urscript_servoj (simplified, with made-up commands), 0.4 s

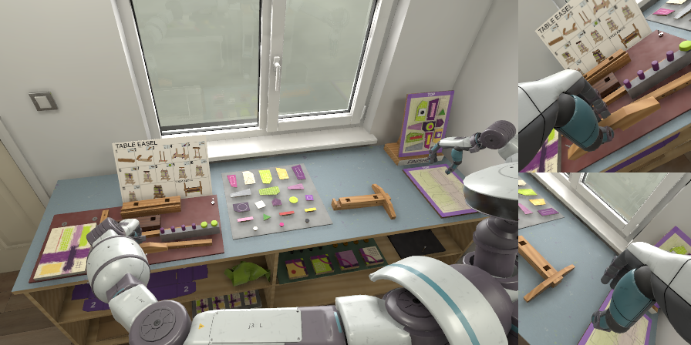R joints 11 67 26 118 66 -75 14, 577 -540 276, 0 0 -100, 100 5 0, 56, tips 21 20 153, 30 96 154, 6 97 154. L joints 89 68 -78 58 110 -44 -37, 775 715 115, 0 0 -100, -97 24 0, 13, tips 22 -40 152, 29 -75 154, 5 -74 154. Torso joints 479. Base. Camera -36 579 1112, 68 -31 -67, -39 -92 2
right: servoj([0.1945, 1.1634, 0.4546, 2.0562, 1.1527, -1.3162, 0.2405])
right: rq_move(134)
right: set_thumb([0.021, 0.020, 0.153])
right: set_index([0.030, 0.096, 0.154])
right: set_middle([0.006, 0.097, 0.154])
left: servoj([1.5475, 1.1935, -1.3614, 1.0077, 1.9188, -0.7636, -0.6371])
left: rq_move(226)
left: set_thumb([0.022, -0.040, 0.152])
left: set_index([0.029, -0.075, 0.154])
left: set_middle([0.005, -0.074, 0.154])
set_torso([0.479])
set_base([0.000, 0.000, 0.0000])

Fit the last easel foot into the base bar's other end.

right: servoj([0.1933, 1.1622, 0.4566, 2.0565, 1.1528, -1.3167, 0.2394])
right: rq_move(133)
right: set_thumb([0.021, 0.019, 0.152])
left: servoj([1.5335, 1.2305, -1.3547, 1.1673, 1.8677, -0.7420, -0.5899])
left: rq_move(255)
left: set_thumb([0.024, -0.072, 0.140])
left: set_index([0.029, -0.054, 0.145])
left: set_middle([0.006, -0.062, 0.149])
set_base([0.000, 0.000, -0.0004])
